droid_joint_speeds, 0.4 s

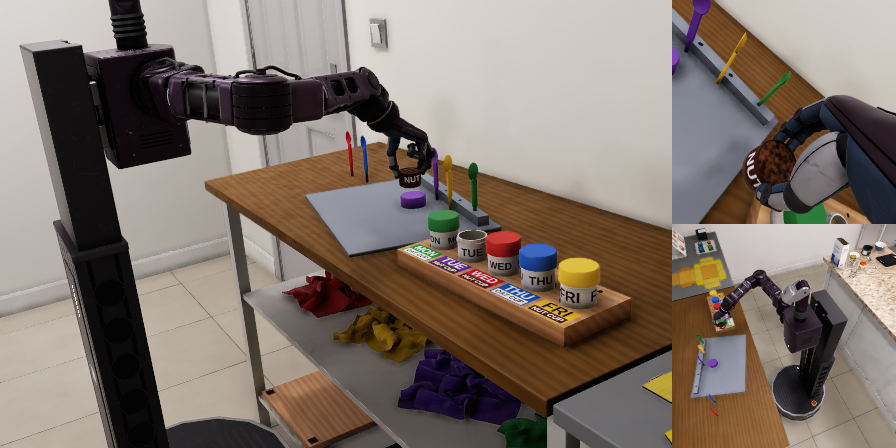R joints 99 84 -105 117 -119 57 -132, 462 -353 157, 0 0 -100, 99 -12 0, 38, tips 13 14 104, 20 64 105, 6 64 105, -8 35 47, -18 35 43. Torso joints 698. Base. Camera -276 -1503 549, 42 84 -34, 88 -47 -9

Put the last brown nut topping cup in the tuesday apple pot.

[-0.11, 0.16, 0.09, -0.66, 0.29, -0.23, -0.51, 0.72, 0.000, 0.000, 0.000, 0.000, 0.000, 0.000, 0.000, 0.000, 0.000, 0.000, 0.000, 0.000, 0.000, 0.000, 0.000, 0.000, 0.000, 0.000, 0.000]
